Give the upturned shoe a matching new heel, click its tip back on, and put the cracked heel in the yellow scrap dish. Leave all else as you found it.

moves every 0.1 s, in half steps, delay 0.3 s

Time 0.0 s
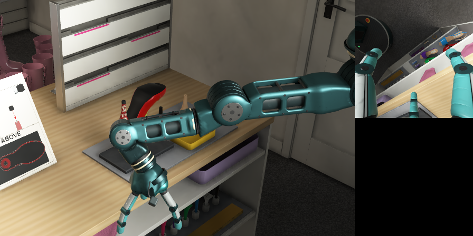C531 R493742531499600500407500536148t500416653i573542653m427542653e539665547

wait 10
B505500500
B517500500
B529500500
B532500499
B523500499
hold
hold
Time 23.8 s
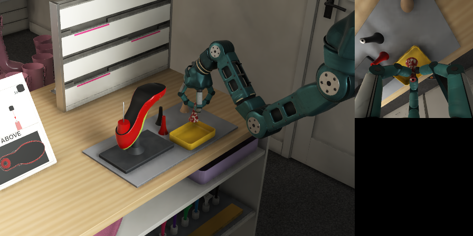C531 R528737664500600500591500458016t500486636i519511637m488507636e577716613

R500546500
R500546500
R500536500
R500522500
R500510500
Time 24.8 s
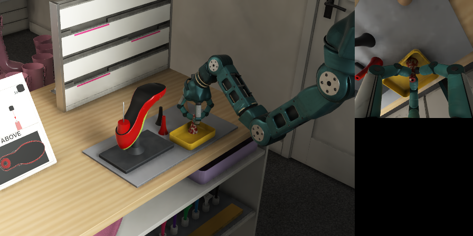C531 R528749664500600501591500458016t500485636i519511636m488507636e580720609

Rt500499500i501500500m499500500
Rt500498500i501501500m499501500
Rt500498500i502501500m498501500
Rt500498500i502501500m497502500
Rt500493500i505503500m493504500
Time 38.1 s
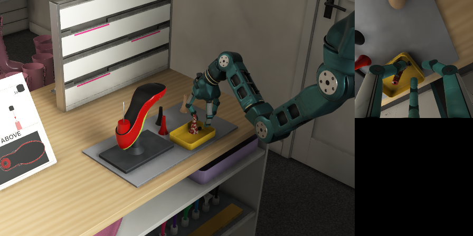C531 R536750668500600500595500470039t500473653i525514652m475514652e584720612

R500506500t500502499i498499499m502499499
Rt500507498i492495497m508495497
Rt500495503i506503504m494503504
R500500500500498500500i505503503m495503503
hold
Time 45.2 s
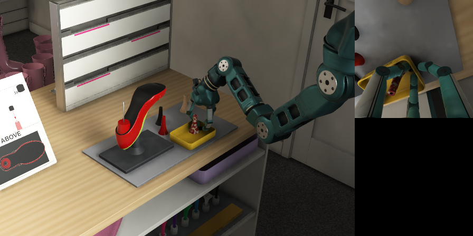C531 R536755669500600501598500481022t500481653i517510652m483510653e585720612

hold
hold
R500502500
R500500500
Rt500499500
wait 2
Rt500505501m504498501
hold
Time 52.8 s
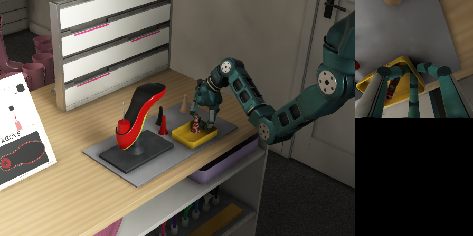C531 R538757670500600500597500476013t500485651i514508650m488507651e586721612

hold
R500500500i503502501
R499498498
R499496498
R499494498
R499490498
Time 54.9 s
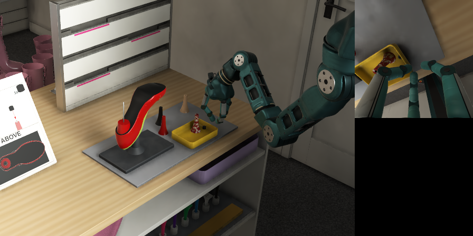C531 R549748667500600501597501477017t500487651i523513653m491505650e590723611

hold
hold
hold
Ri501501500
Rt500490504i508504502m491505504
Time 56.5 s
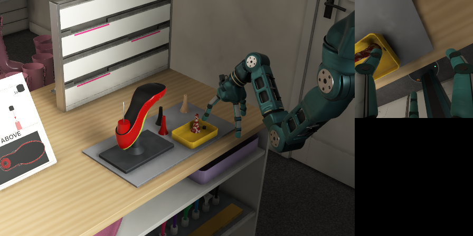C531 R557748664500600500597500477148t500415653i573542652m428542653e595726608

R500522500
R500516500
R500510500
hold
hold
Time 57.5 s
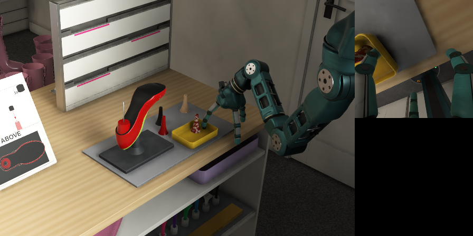C531 R557755664500600500597500477148t500415653i573542652m427542653e596728606

R498502504
R498504501t500499500
R502504499
R502502496
R502500493
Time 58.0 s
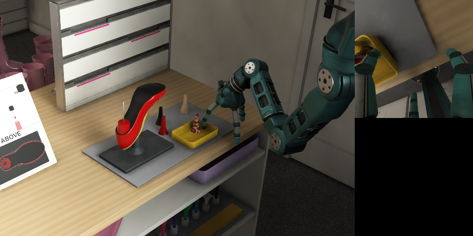C531 R557754665500600500597500478148t500416653i573542652m427542653e596727607

R504500489t500501500
R505500488
R505500488
R505500488
R507500489
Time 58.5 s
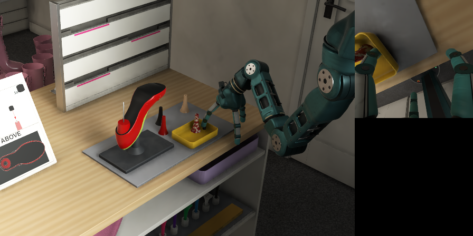C531 R557755664500600500597500477148t500415653i573542652m427542653e596728605

R505502490
R502500493
R502496496
R502490499
R500484500
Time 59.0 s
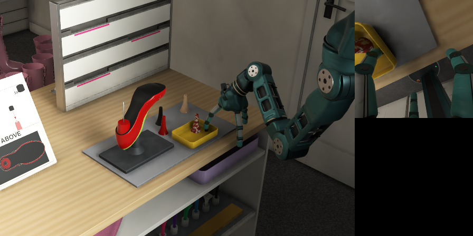C531 R559755661500600500597500477148t500415652i573542652m427542653e597730603

R497480500
R497484500
hold
hold
hold
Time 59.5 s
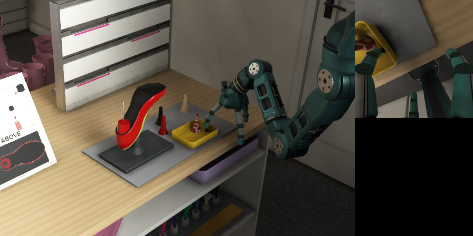C531 R559752660500600500597500477148t500416652i573542652m427542653e597729604

R507510502
R511518504
R508518504
R503512503
R500508500
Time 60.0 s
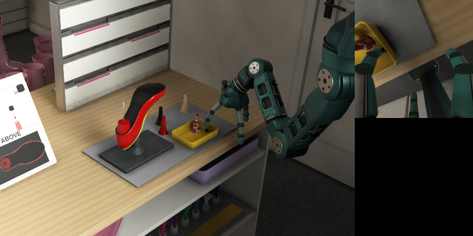C531 R560752660500600500597500477148t500416652i573542652m427542653e597729604

hold
R499502498
R496502495
R494502492
R491500489
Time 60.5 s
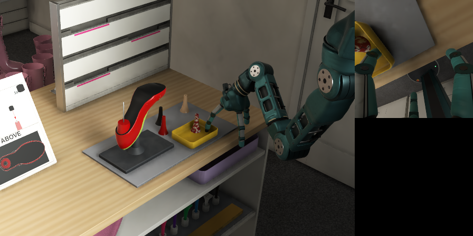C531 R560755661500600500597500477148t500416652i573542652m427542653e598730603

R487500488
R484502484
R481502484
R483500486
R483500489
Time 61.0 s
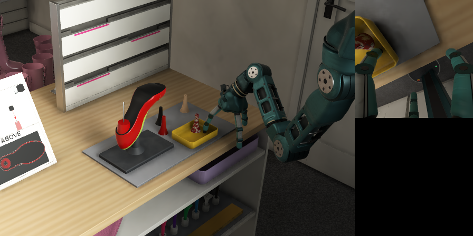C531 R558755658500600500597500477148t500416652i573542652m427542653e597730602

R479500491
R478500492
R479502494
R479502497
R479500500
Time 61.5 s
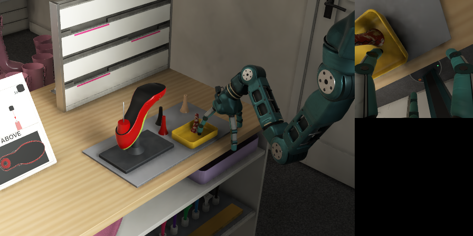C531 R553755655500600500597500477148t500416652i573542652m427542653e595731600

R482500500
R487500500
R493496501
R497490500
R499482498
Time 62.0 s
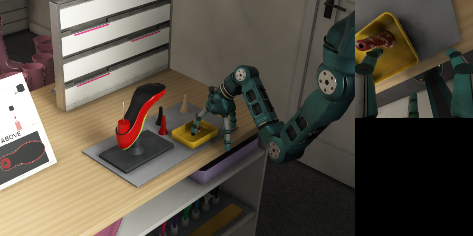C531 R548755654500600500597500477148t500416652i573542652m427542653e593730600

R497476497
R497482497
hold
R500500500
hold
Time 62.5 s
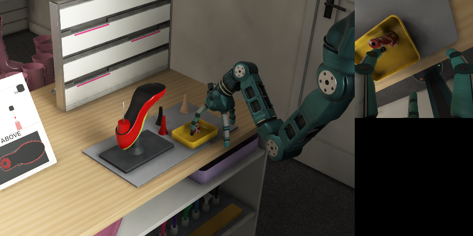C531 R547751654500600500597500477148t500416653i573542652m427542653e592729601

Rt500503500i497498500m502499500
R500492500t500509500i492496500m507496500
R500484500t500512500i490494500m510494500
R500480500t500510500i490494500m509495500
R500478500t500507500i490494500m509495500
R500478500t500505500i490494500m509495500
R500480500t500505500i490494500m509495500
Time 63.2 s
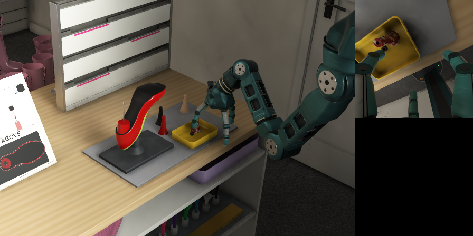C531 R547749654500600500597500477134t500425653i565538653m434538653e591728602

R500482500t500506500i490494500m509495500
R500482500t500507500i490494500m509495500
R498486501500498500500t500508500i490494500m509495500
R498492501500496500500t500508500i490494497m510494500
R500496500499494498500t500509500i490494492m510494497
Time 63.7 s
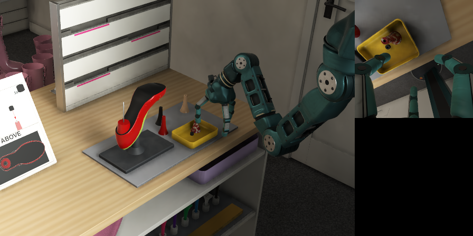C531 R547743654500600500597500477105t500435653i550529653m448530653e590727605

Rt500508500i490494488m510494492
R498498501500496500500t500509500i490494488m510494487
R498496501500494500500t500512494i490494492m510494487
R498496501500494500500t500512490i491495496m509495492
R497496503500496500500t500511486i493496498m509495496
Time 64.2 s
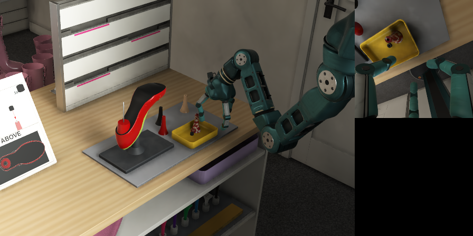C531 R547741654501600500598499481070t500449653i533519645m464521649e589726606

R497496503500496500500t500511489i495497499m506497499
R497498500500494500500t500509494i496498500m505497500
R497498500500494500500t500507498m504498500
R497496503500496500500t500505500
R497496503500496500500t500504500
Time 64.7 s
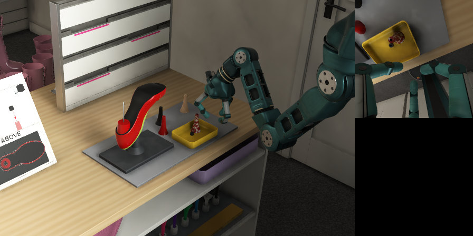C531 R546740654501600500599499485037t500468638i520512636m478513637e588725608

R497498503500496500500t500505500
R495498504500494500500t500503498i497498498m503498498
R495498504500494500500t500502500i500500499m501500500
R495498504500496500500i501500500
R496498501500496500500t500501501
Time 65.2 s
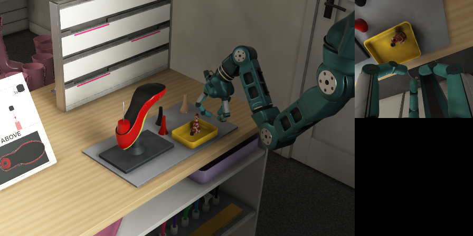C531 R545740655501600500599499490026t500477637i518510637m482511637e587724609

R496498501500494500500
R495498504
R494498505500496500500
R494498505500494500500
R495498504
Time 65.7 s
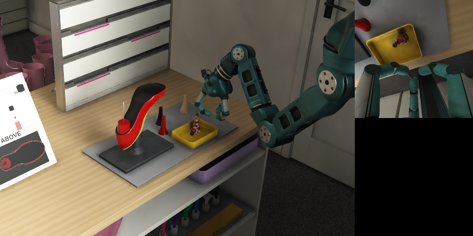C531 R544739656501600500600499495024t500480637i518510636m483510636e587723610

R495500504500496500500
R494500502501494502500
R493498504501494502500
R494498505500496500500
R494498505500496500500
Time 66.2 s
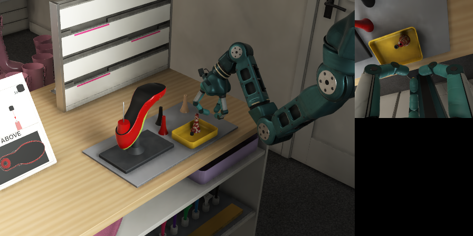C531 R543739657501600500600499499024t500480637i518510636m483510636e586721611

R493500504500494500500
R493500504
R494500505500496500500
R494498505500494500500
R494498505
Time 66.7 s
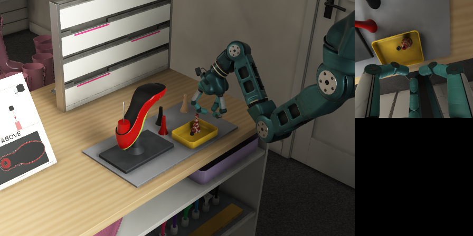C531 R541738658500600501600500504024t500480637i518510636m483510636e585720613

R494500505500496500500
R492500506500494500500
R491500505500494500500
R493500504498496501500
R494500505500496500500
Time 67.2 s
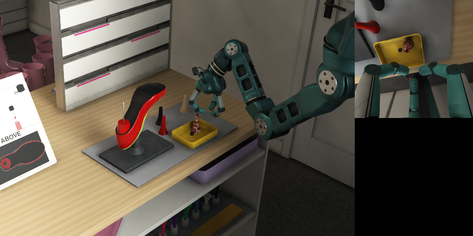C531 R539738659501600500600499508024t500480637i518510636m483510636e583718614

R492500506500496500500
R491500505500494500500
R491500505500494500500
R492500506500496500500
R492498506501496502500
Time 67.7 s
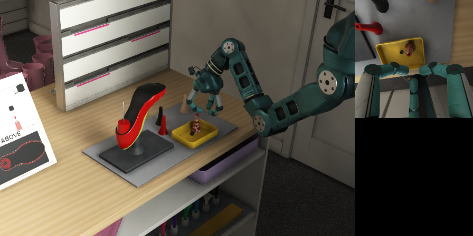C531 R537738661501600500599499513024t500480637i518510636m483510636e582717616

R492500506501494502500
R491500505500494500500
R491500505500496500500
R491500505500496500500
R492500506500496500500
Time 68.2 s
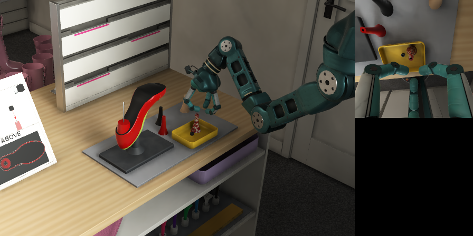C531 R534738663500600500598500518024t500480637i518510636m483510636e581715617

R492500506500494500500
R491500505500494500500
R491500505500496500500
R494500505500496500500
R495500504
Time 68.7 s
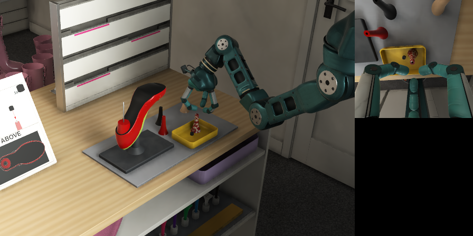C531 R532738664500600500597500523024t500480637i518510636m483510636e579712619

R498500501
hold
hold
R497500503500498500500
R494500505500496500500
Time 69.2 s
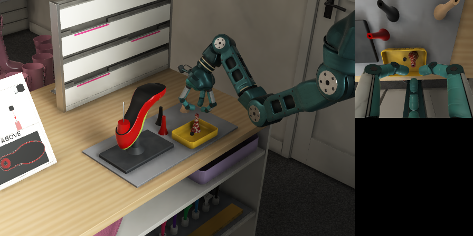C531 R531738665500600500597500525024t500480637i518510636m483510636e578711620

hold
hold
hold
R500518500
R498536501
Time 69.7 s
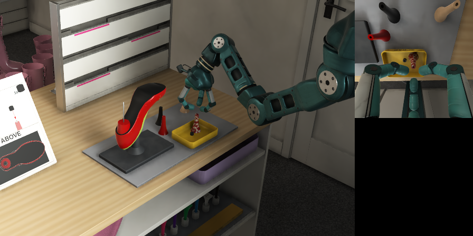C531 R530739666500600500596500527024t500480637i518510636m483510636e578710620

R500544500
R500540500
R500530500
R500518500
R500510500
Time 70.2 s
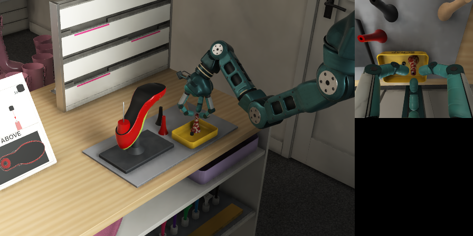C531 R530746666501600500596499527024t500480637i518510636m483510636e579712619

hold
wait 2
Rt500505500i496498500m504497500
hold
Rt500505500i496498500m504497500
Rt500504500i496498500m505497500
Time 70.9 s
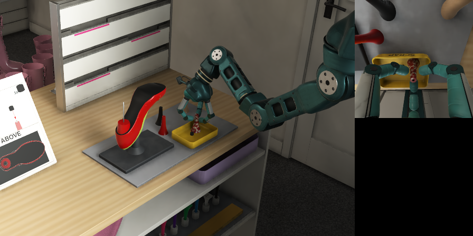C531 R530750666500600500596500527024t500480637i518510636m483510636e579713618

Rt500504500i496498500
Rt500502500i496498500m501500500
Rt500500499i499499499m502499499
Rt500502497i497498497m505497496
Rt500504497i496498496m506496495
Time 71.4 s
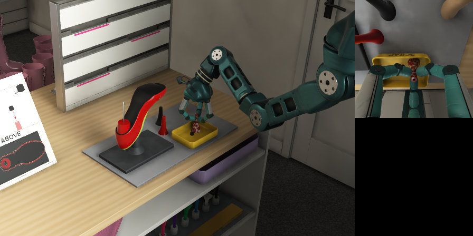C531 R530750666500600500596500527010t500487637i512507637m489507637e579713618

Rm505497496
R504496499m504497497
R512492495
R518490490
R521494488
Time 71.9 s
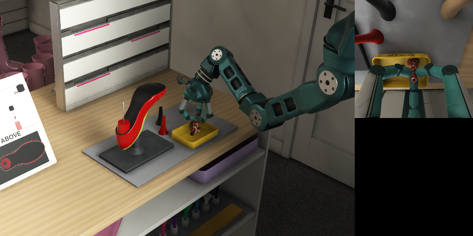C531 R530750666500600500596500527009t500487636i511507636m490506636e579713618

R522498489
R524500488
R522504489
R519510492
R512510495
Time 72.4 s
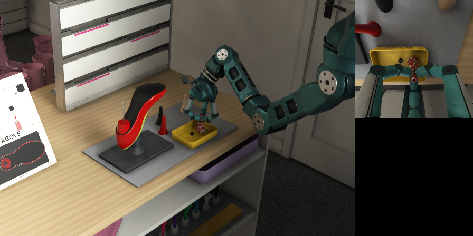C531 R534748664500600500596500527009t500487636i511507636m489506636e582716616

hold
R500500500
hold
hold
Rt500501499i498499499m502499499
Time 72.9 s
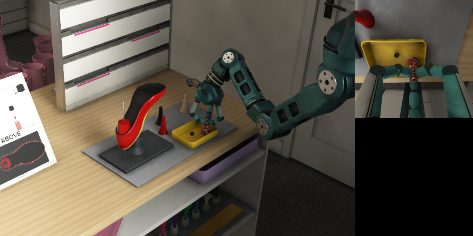C531 R538750662500600500596500527009t500487636i511507636m489506636e585719614

Rt500500501i499500500m501500500
Rt500499500i501500500m499500500
Rt500498500i502501500m499501500
Rt500498499i502501499m498501499
Rt500497499i503502499m497502499
Rt500494500i505503500m494504500
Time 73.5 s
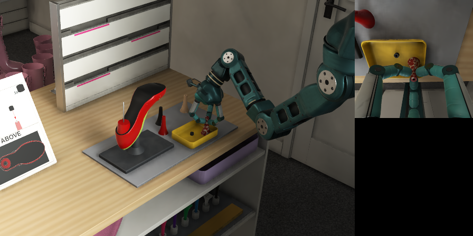C531 R538750662500600500596500527012t500485637i513507636m488507637e585719614

hold
hold
hold
R493500498
R482500494
R472500492
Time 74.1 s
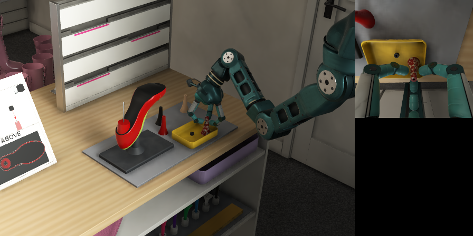C531 R538750662500600500596500527025t500479636i518510636m482510636e585719614

R469502492
R467506492
R467508492
R471512493
R476516494
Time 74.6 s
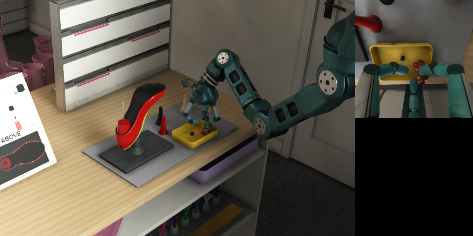C531 R533750661501600500596499527025t500479636i518510636m482511636e582718614

R486516496
hold
hold
hold
R500512500t500501500m501500500
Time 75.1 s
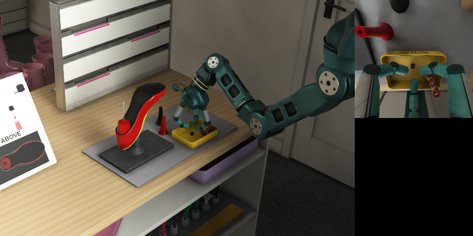C531 R526753659501600500596499527025t500479636i518510636m482511636e579717613

R500524500t500503499i497498499m504498498
R500526500t500502500i499499500m502499500
R500522500t500501500m501499500
R500518500t500503499i497498499m503498499
R500512500t500499500i499500500m501500500
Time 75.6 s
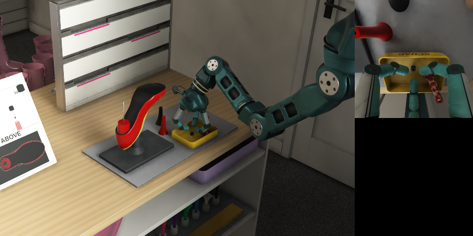C531 R526756659500600500596500527023t500480636i518510636m483510636e579718612

R500506500t500502499i497498499m503498499
Rt500500501i500500501m499501501
hold
hold
Rt500502500i498499500m502499500
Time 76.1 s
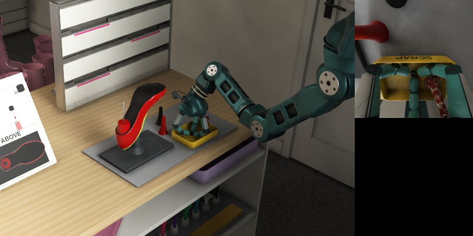C531 R526760659500600500596500527018t500482636i515509635m486508635e580719611

Rt500505500i496498500m504498500
hold
Rt500504500i496498500m504498500
Rt500504500i496498500m504498500
Rt500499500i500500501m501500500
Rt500501499i498499498m503498498
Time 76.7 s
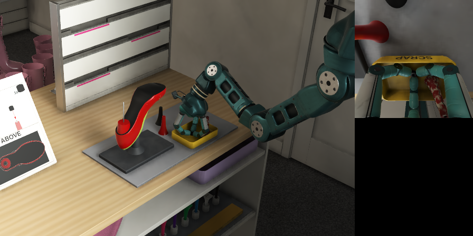C531 R526760659500600500596500527011t500486636i512507636m488507636e580719611

Rt500503497i496498496m504497496
hold
R499496498i496498498
R500490500
R500488500
R500486500
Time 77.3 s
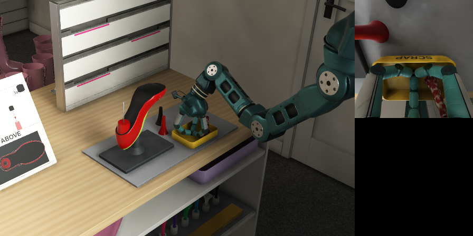C531 R526760659500600500596500527007t500488636i510506635m489506636e580719611

R500482500
R500478500
R500476500
R500476500
R500484500
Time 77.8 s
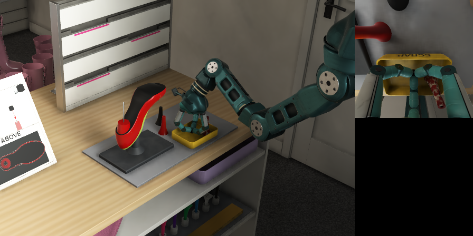C531 R526757659500600500596500527007t500488636i510506636m490506636e579718612

hold
hold
hold
R498482501500498500500
R501460507500496500500
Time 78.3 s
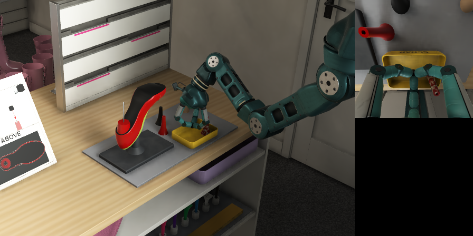C531 R526752659500600500596500527007t500488636i510506636m489506636e579717613

R509444523500492500500
R519442544500488500500
R534464565500484500500
R547496578500480500500
R560524575500480500500
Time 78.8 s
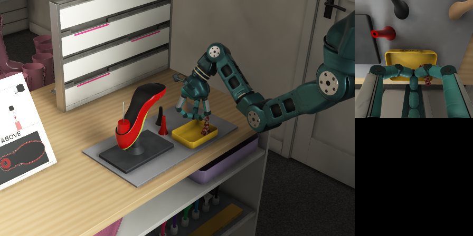C531 R527743662500600500595500532007t500488636i510506636m489506636e577713616

R569542563500480500500
R573554549500480500500
R572558536500482500500
R565554521500486500500
R554546512502490499500
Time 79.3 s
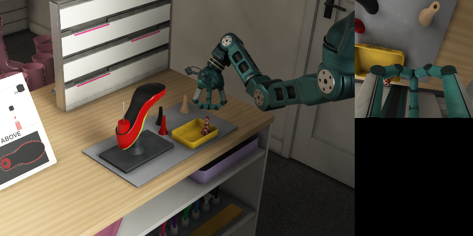C531 R542747681500600500588500548007t500488636i510506636m489506636e583703629

R535536504502494499500
R518526500
R507518499
R502512499t500502499i497497497m503497498
R500508500
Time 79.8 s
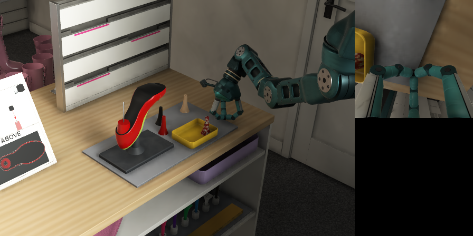C531 R557759685500600500582500557007t500488636i510506636m489506636e591702633

hold
hold
R500504500i497497498m503497498
R500500500i497497498m503497498
Ri497497498m503497498
